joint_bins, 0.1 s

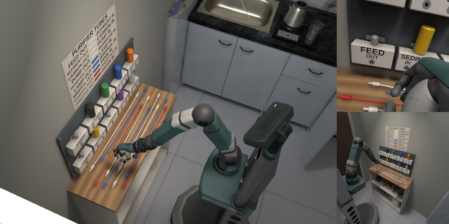R joints -16 25 123 -15 43, 587 186 951, 17 47 -87, 96 -29 2, 3, tips 17 34 106, 18 61 108, 6 44 74. Torso joints 625. Base. Camera 115 889 2517, 18 -57 -80, -92 -38 6

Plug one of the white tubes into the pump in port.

125 135 124 127 129 9 128 128 128 128 128 128 128 128 128 128 128 128 128
